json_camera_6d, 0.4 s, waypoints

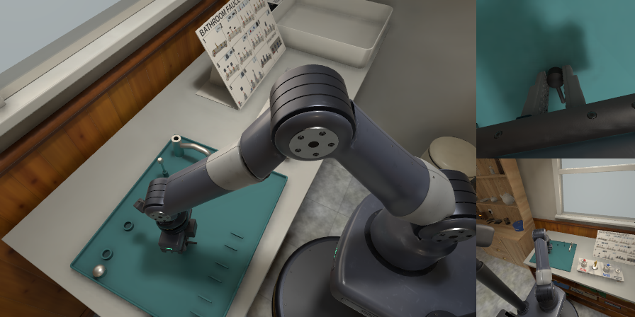R -141 213 750, 1 60 80, 12 -80 59, 20. Base. Camera 749, -2 -59 -81
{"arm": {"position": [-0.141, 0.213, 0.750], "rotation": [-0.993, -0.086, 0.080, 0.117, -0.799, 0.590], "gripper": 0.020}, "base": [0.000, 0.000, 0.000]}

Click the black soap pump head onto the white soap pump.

{"arm": {"position": [-0.107, 0.175, 0.739], "rotation": [-0.992, -0.096, 0.088, 0.129, -0.798, 0.589], "gripper": 0.001}, "base": [0.000, 0.000, 0.000]}
